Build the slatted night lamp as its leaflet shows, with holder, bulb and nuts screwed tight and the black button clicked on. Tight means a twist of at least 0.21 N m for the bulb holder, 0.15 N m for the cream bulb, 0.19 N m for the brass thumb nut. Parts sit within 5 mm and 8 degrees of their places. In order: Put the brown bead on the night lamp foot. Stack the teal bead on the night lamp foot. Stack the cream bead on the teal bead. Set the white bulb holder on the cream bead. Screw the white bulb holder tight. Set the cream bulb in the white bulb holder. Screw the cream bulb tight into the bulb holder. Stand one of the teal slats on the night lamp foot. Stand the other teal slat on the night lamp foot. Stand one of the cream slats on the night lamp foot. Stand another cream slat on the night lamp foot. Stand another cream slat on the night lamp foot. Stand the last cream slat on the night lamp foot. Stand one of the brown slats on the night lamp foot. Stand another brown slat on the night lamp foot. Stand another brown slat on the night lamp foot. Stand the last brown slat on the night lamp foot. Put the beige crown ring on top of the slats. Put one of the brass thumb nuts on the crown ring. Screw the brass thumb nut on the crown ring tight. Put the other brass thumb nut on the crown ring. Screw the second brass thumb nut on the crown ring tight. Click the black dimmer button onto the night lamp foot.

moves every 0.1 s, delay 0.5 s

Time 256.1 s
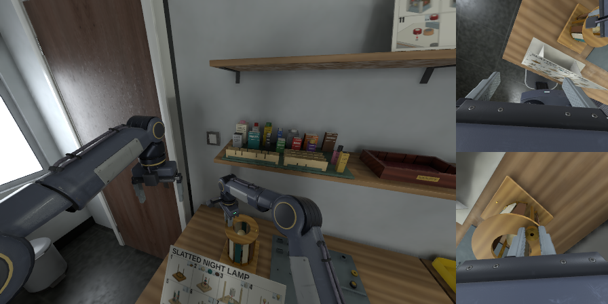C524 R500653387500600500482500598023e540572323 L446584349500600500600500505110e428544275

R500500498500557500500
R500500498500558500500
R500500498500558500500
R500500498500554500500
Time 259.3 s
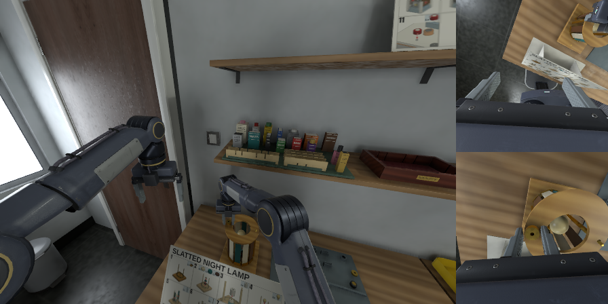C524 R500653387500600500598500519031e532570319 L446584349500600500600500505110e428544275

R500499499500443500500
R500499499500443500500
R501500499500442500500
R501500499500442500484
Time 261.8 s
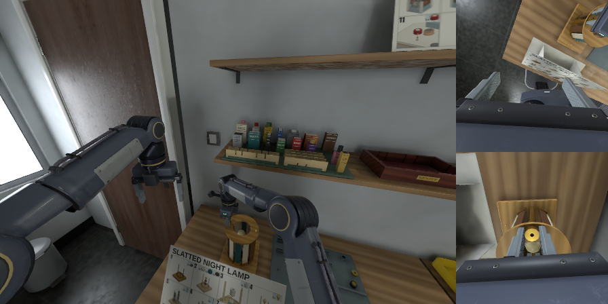C524 R500653387500600500545500589024e537571321 L446584349500600500600500505110e428544275

R500500497499558500500
R500500497499558500500
R500500497500554500500
R500500497500542500500
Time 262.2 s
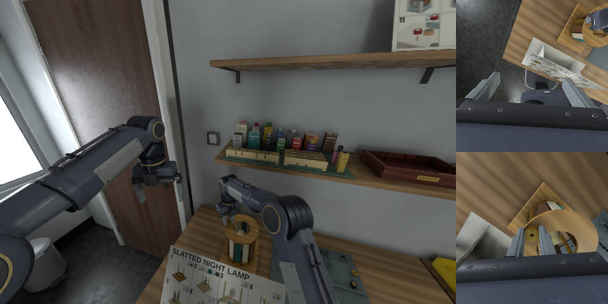C524 R500653387500600501596500527024e532569319 L446584349500600500600500505110e428544275

R500500497499528500500
R499500497499521500500e491503499
R499500497500519500500
R499500497500518500500
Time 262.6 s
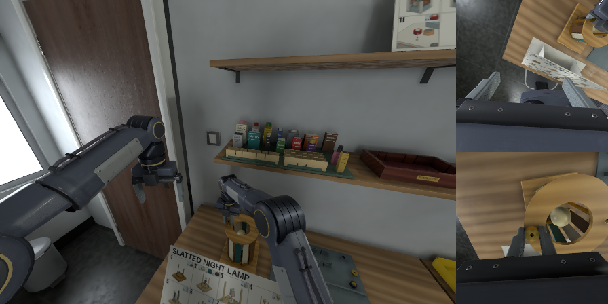C524 R500653387500600501585500447024e527569317 L446584349500600500600500505110e428544275

R499500497500518501514
R499500497500519501506
R499500497499519500500
R499500498499519500500
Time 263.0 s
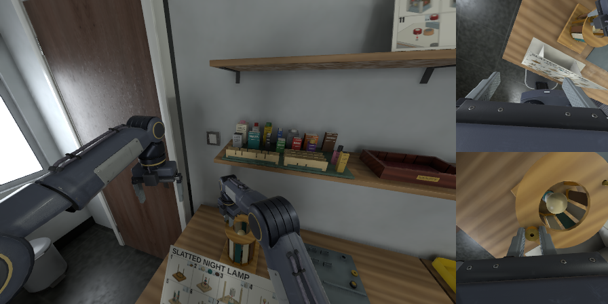C524 R500653387500600500560500420024e524569316 L446584349500600500600500505110e428544275

R500499499500519500500
R501499499500519500500
R500499499500514500500
R500499499501487500500
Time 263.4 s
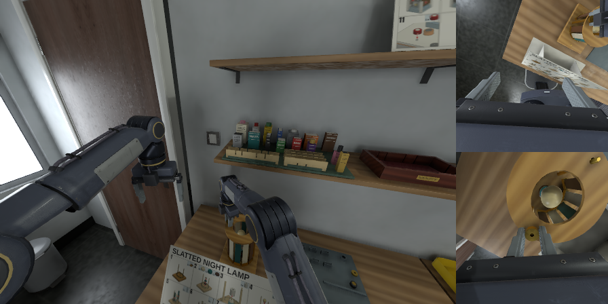C524 R500654386500600500536500407031e522569315 L446584349500600500600500505110e428544275

R500499499501459501500
R501499499500446500500
R502500499500444500500
R501499499500443500500
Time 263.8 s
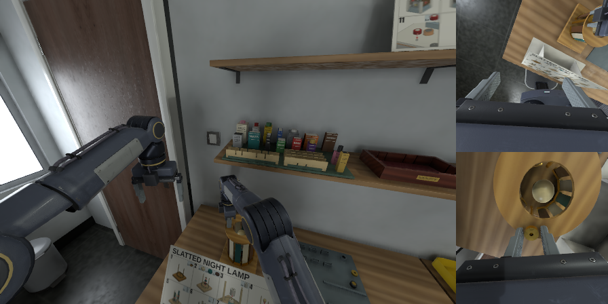C524 R500654387500600500511499401030e520570315 L446584349500600500600500505110e428544275

R501499499500442500500
R500499499500442500500
R500500499500442500500
R501499499500442500500
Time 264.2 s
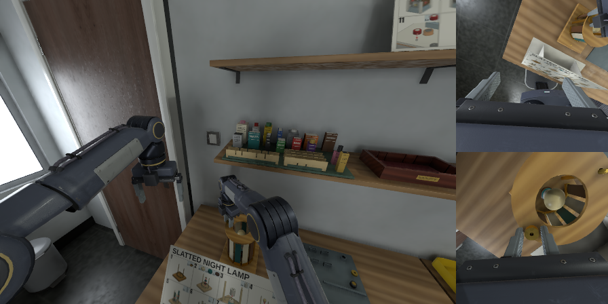C524 R499654386500600500572500430030e525569316 L446584349500600500600500505110e428544275

R501499499500444500500
R501499499500443500500
R500499499500443500500
R500499499500443500500
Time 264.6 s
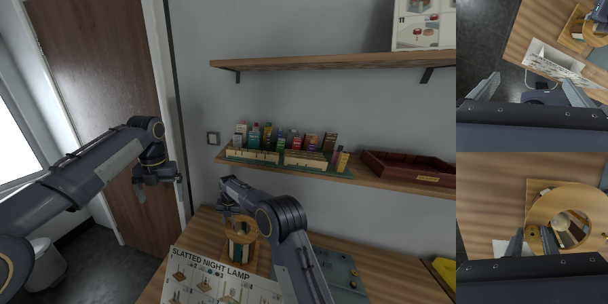C524 R500654387500600500600500508030e531569319 L446584349500600500600500505110e428544275

R501500499500443500500
R501500499500443500500
R500499498500443500500
R501499499500442500500
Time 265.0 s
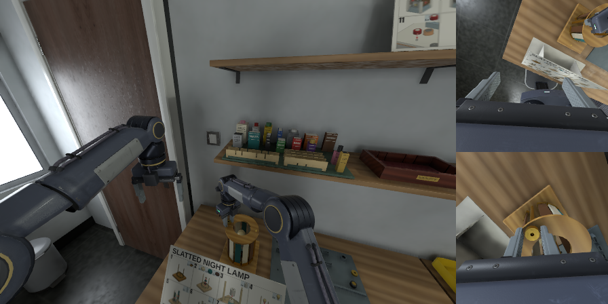C524 R500653387500600500561500579030e536571321 L446584349500600500600500505110e428544275

R501500499500443500485
R501500499501442500500
R500499498500447500500
R500499499500466500500
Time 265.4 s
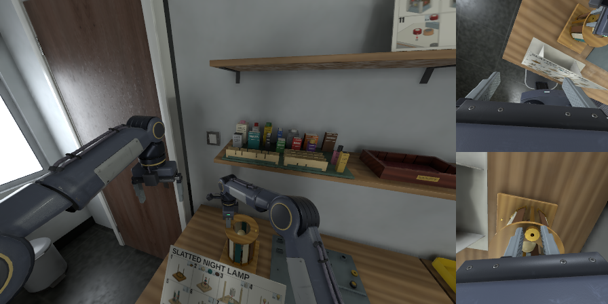C524 R500654387500600500481500598030e540573323 L446584349500600500600500505110e428544275

hold
hold
R500500499500500500500
hold
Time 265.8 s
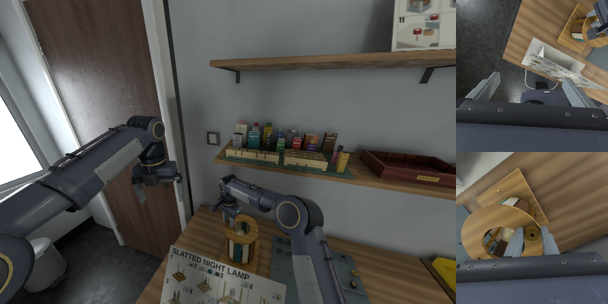C524 R500653386500600500416500554028e544575325 L446584349500600500600500505110e428544275

hold
R500500499500523501500
R501500499500546501500
R501500499500556500500
R501500499500557500500
R501500499500558500500
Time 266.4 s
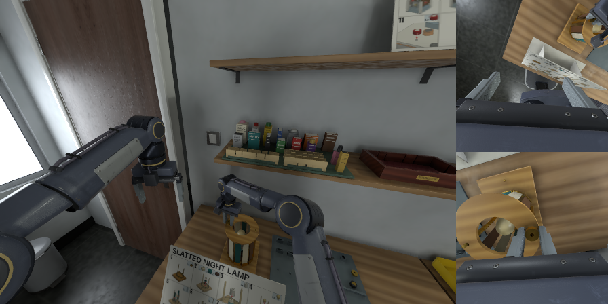C524 R500653387500600500410500543024e545575325 L446584349500600500600500505110e428544275

R501500498500554499500
R501500498500541499500
R501500498500529500500
R501500498500521500500
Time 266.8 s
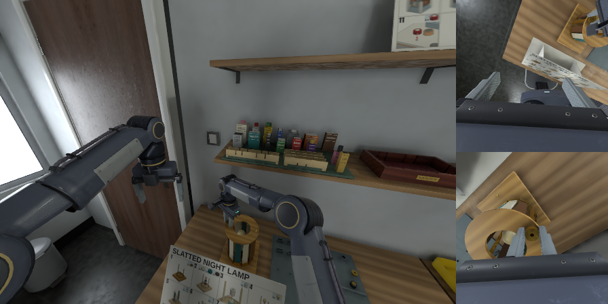C524 R500653387499600500463500593024e542573323 L446584349500600500600500505110e428544275

R501500498500519500500
R501500498500519500500
R501500498500521500500
R501500498499534500500
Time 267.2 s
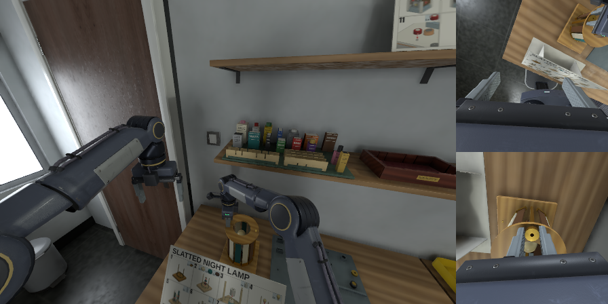C524 R500653387500600500520500598024e538571322 L446584349500600500600500505110e428544275

R501500498499548500500
R501500497500556500500
R501500497500557500500
R501500497499557500500
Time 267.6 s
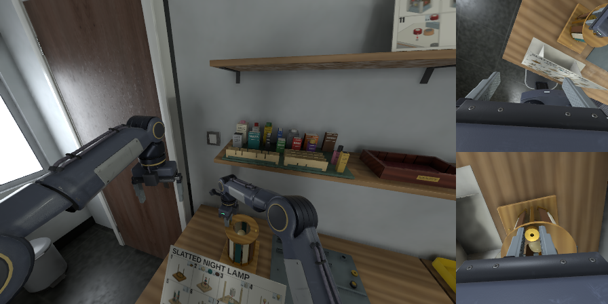C524 R500653387500600501552500586024e536571321 L446584349500600500600500505110e428544275

R500500497499554500500
R500500497499541500500
R500500497500528500500
R500500497500521500500
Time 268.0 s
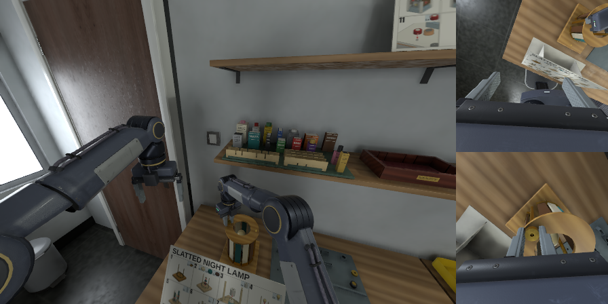C524 R500654387500600501593500536024e532569319 L446584349500600500600500505110e428544275

R500500497499519500500
R500500497499518500500
R500500497500521500500
R500500497500534500500
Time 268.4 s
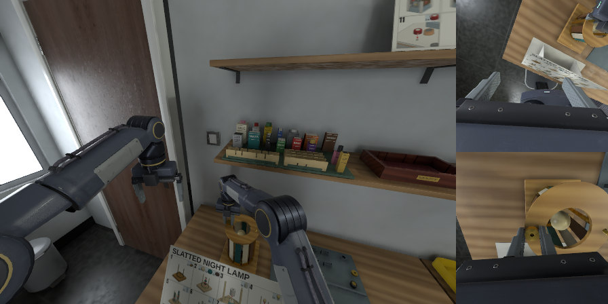C524 R500654387500600500595500469024e528569317 L446584349500600500600500505110e428544275

R499500497499546501514
R499500497499540501506
R499500498500527500500
R499500498500520500500
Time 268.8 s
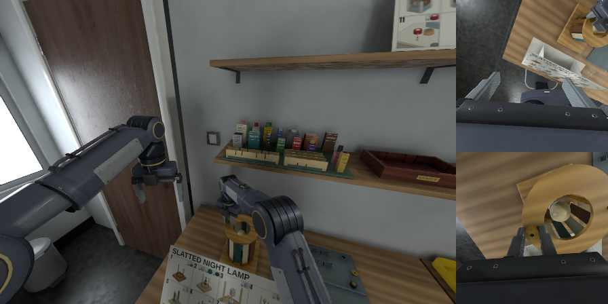C524 R500654387500600500582500443024e526569317 L446584349500600500600500505110e428544275

R500499499500519500500
R501499499500519500500
R501499499500514500500
R501499499500488500500
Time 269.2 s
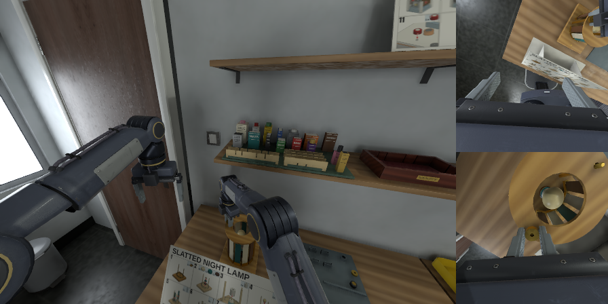C524 R500654387500600500540500408031e522569316 L446584349500600500600500505110e428544275

R500499499500460500500
R501499499500445500500
R501500499500443500500
R501500499500443501500
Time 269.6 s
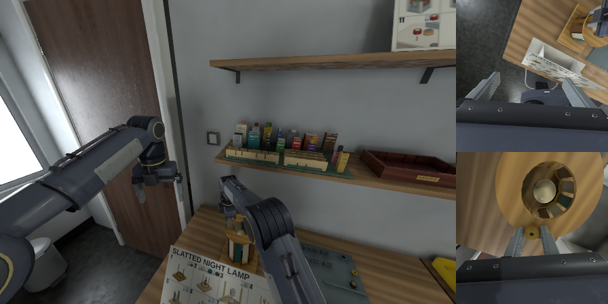C524 R500654387500600500513500401030e521570315 L446584349500600500600500505110e428544275

R500499499500443501500
R501499499500442500500
R500499499500445500500
R501499499500458500500
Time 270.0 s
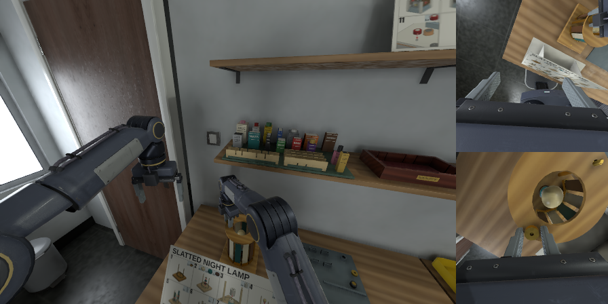C524 R500654387501600500572500431030e525569317 L446584349500600500600500505110e428544275

R501499499500472500500
R500499498500479500500
R500499499500481500500
R501500499500481500500
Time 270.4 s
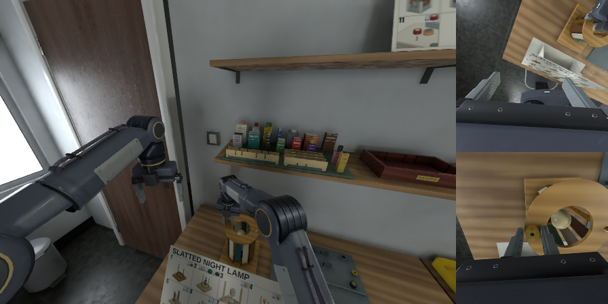C524 R500654387500600500600500497030e531570319 L446584349500600500600500505110e428544275

R501500499500479500500
R501499499500466500500
R500499499500452500500
R501499499501445500500
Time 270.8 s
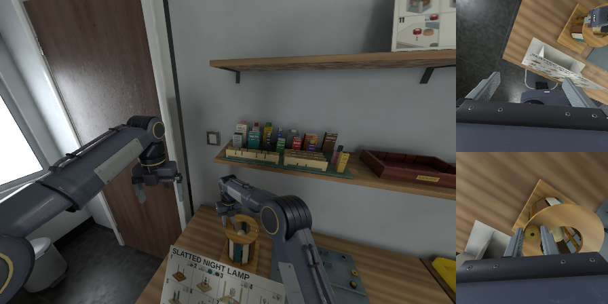C524 R499654386500600500592500538030e533570320 L446584349500600500600500505110e428544275

R500499499501443500500
R501499499500442500500
R500500499500443500500
R501500499500442500500
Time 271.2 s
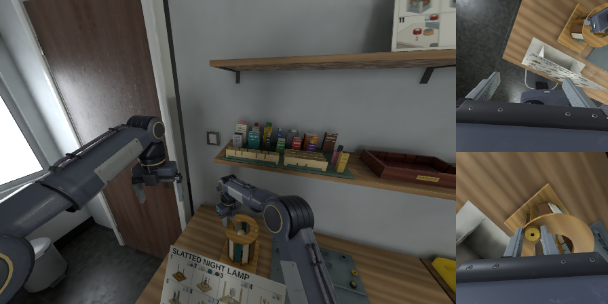C524 R500654387500600500568500573030e536571321 L446584349500600500600500505110e428544275

R501499498500443500485
R500499499500443500500
R500499499500447500500
R500500499500466500500
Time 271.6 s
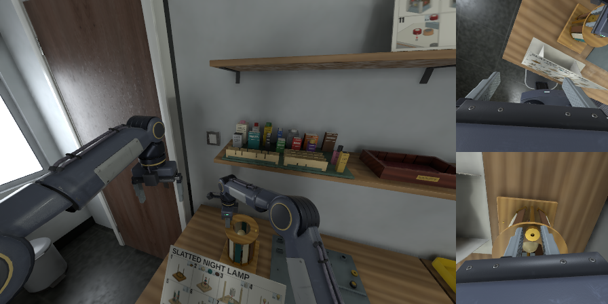C524 R500654387500600500492500600030e541573323 L446584349500600500600500505110e428544275

hold
hold
hold
R500500499500500500490
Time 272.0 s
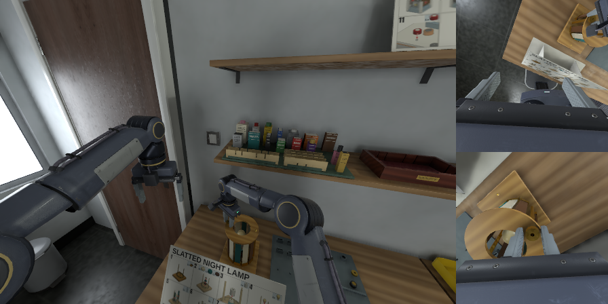C524 R500654387500600500420500560023e545575325 L446584349500600500600500505110e428544275

hold
hold
R500500499500523500500
R500500499500546500500
R500500499500556500500
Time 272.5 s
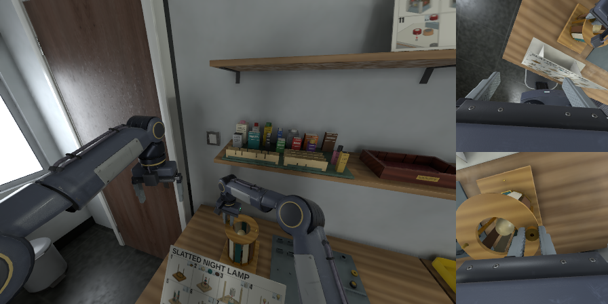C524 R500654387500600500410500543023e545576325 L446584349500600500600500505110e428544275

R501500499500557500500
R501500499500558500500
R501500498500558500500
R501500498500558500500
R501500498500557500500
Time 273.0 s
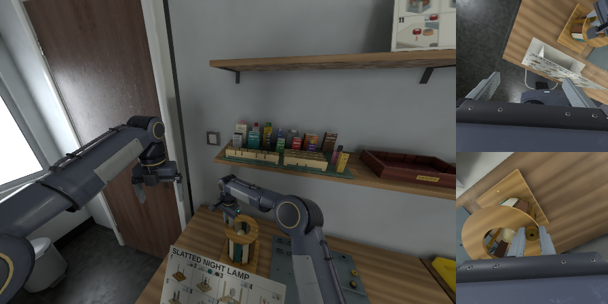C524 R499654387500600500444500583023e543574324 L446584349500600500600500505110e428544275

R501500498500558500500
R501500498500557500500
R501500498500557500500
R500500498500558500500e484498494
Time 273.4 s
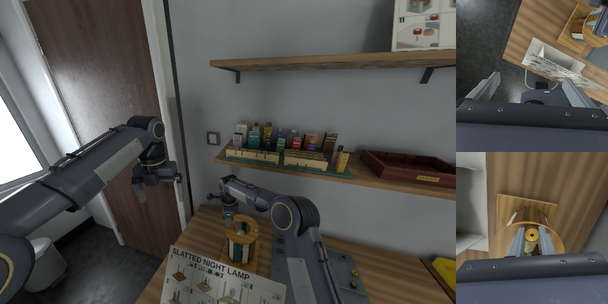C524 R500654387500600500525500597023e538572322 L446584349500600500600500505110e428544275

R500500497500558500500
R500500497500555500500
R500500497500541500500
R500500497500527500500
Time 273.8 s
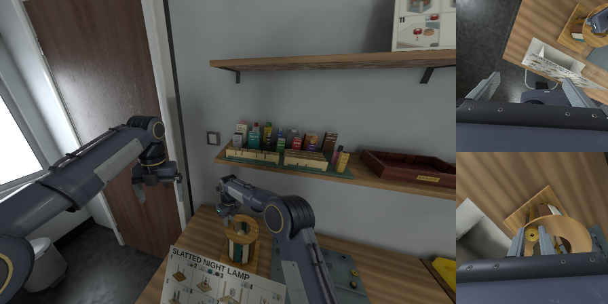C524 R500654387500600500589500546023e534570320 L446584349500600500600500505110e428544275

R500500497500521500500
R500500497500519500500
R500500497500519500500
R500500497500519501500
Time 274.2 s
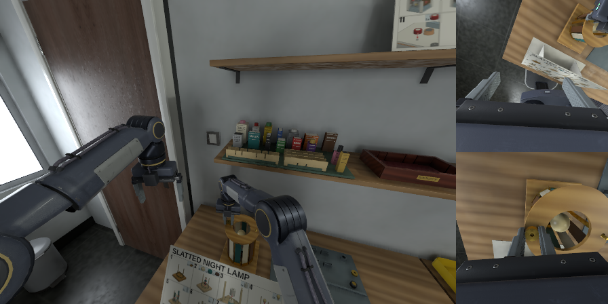C524 R500654387500600500596500473023e528569317 L446584349500600500600500505110e428544275

R500500497499519501500
R500500498499518500500
R500500498500519500500
R499500498500519500500
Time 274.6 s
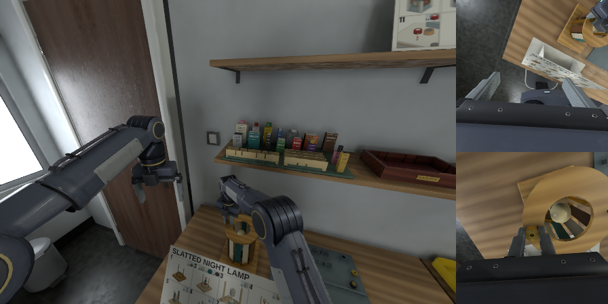C524 R500654387500600501584500446023e526569317 L446584349500600500600500505110e428544275

R500500498500519500500
R499500498500518500514
R499500498500518500508
R499500498500519500500
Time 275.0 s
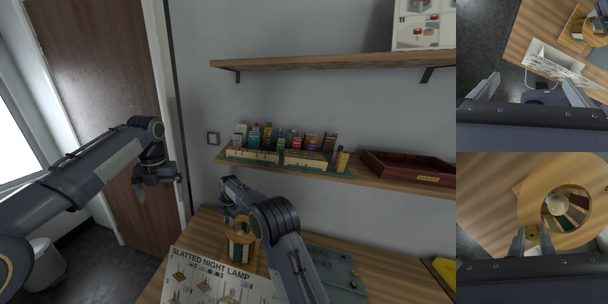C524 R500654387500600500566500425023e524569316 L446584349500600500600500505110e428544275

R500499498500519500500
R501499499500519500500
R501499499500518500500
R501499499500514500500
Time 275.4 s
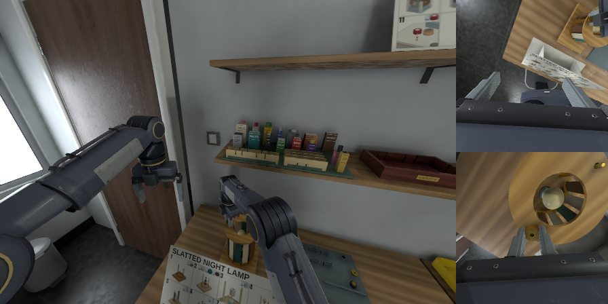C524 R500654387500600500543500410025e522569316 L446584349500600500600500505110e428544275

R501499499500488501500
R501499499500460500500
R501499499500445500500
R500500499500442500500
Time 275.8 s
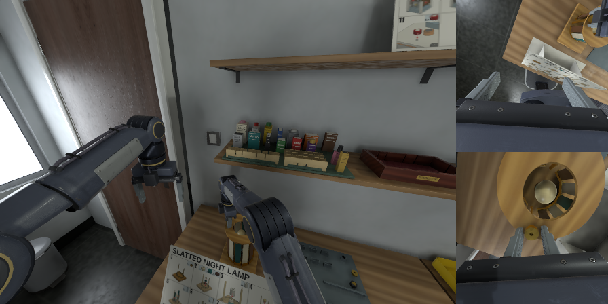C524 R500654387500600500516500401031e521570315 L446584349500600500600500505110e428544275

R501500499500442501500
R501499499500442500500
R501499499500442500500
R500499499500442500500
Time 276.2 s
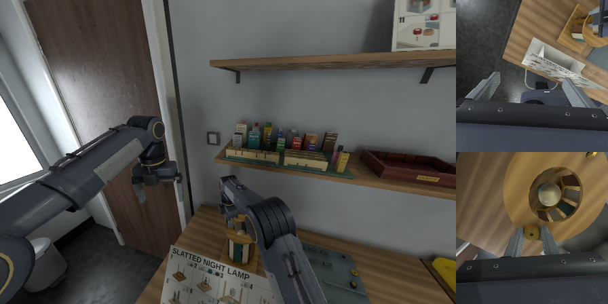C524 R500654386500600500555500417031e524569316 L446584349500600500600500505110e428544275

R501499499500442500500
R501499499500442500500
R501500499500442500500
R500499499500444500500
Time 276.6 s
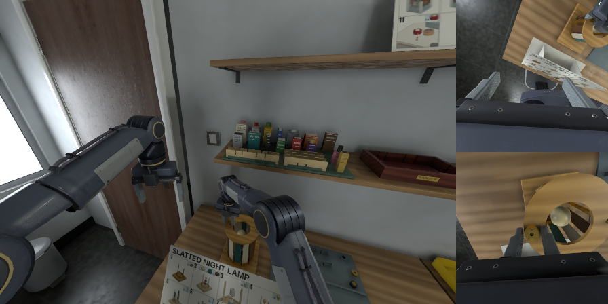C524 R500654387500600500600500497031e529569318 L446584349500600500600500505110e428544275

R500499499500442500500
R501499499500443500500
R501500499500443500500
R500499499500442500500
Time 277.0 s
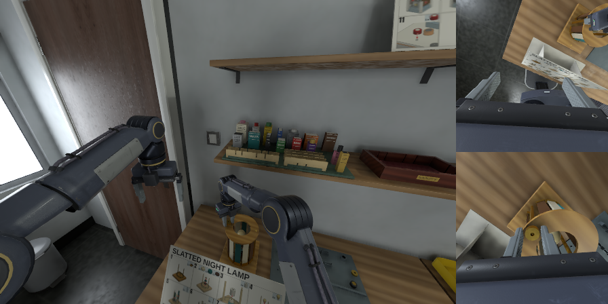C524 R500654387500600500576500565031e535571320 L446584349500600500600500505110e428544275

R500499499500443500500
R500499499500443500484
R501500498500442500500
R501500498500447500500
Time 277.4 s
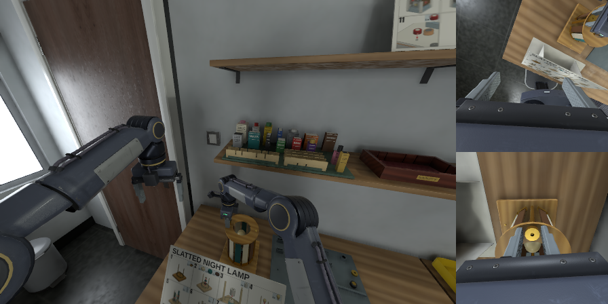C524 R500654387500600500502500600031e539572323 L446584349500600500600500505110e428544275

R500500499500466501500
R500499499500487500500
hold
hold
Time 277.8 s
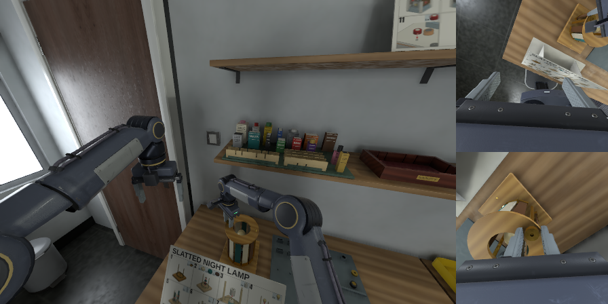C524 R500654386500600500420500561028e543574325 L446584349500600500600500505110e428544275

hold
hold
R500500499500523501500
R500500499500547501500
